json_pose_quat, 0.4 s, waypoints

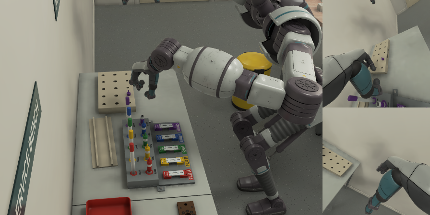R 659 -160 282, 0 0 -100, 100 0 0, 119, tips 21 -14 152, 30 130 154, 6 130 155. L 695 343 116, 15 2 -99, -53 85 -6, 18, tips 24 -31 133, 26 -85 135, 9 -54 93. Camera 792 1739 1014, -10 -82 -57, -99 11 1
{"right": {"position": [0.659, -0.160, 0.282], "rotation": [0.001, -0.707, -0.707, 0.001], "gripper": 0.119, "thumb": [0.021, -0.014, 0.152], "index": [0.030, 0.130, 0.154], "middle": [0.006, 0.130, 0.155]}, "left": {"position": [0.695, 0.343, 0.116], "rotation": [0.073, -0.277, 0.958, -0.010], "gripper": 0.018, "thumb": [0.024, -0.031, 0.133], "index": [0.026, -0.085, 0.135], "middle": [0.009, -0.054, 0.093]}}

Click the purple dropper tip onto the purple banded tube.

{"right": {"position": [0.659, -0.160, 0.283], "rotation": [0.000, -0.707, -0.707, 0.000]}, "left": {"position": [0.744, 0.234, 0.082], "rotation": [0.078, -0.294, 0.952, -0.015], "middle": [0.009, -0.054, 0.092]}}
